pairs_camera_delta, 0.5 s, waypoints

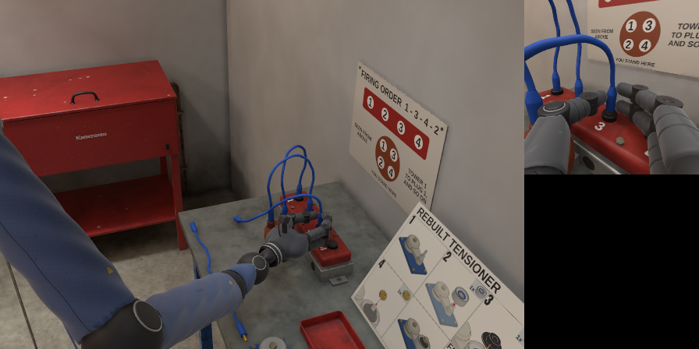R 149 119 1463, 65 -39 66, 76 32 -56, 13, tips 0 -18 176, 15 16 177, -15 17 178. Base. Camera 1865, 1 -84 -54

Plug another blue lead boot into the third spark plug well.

position x=+3 y=-2 z=+2 rotation rx=-4.0 ry=-2.5 rz=+4.7 grip=-3 thumb thumb_x=+0 thumb_y=+3 thumb_z=+1 index index_x=+0 index_y=-1 index_z=+1 middle middle_x=+0 middle_y=-1 middle_z=+0 | base forward=+0 left=+0 turn_left=+0.0
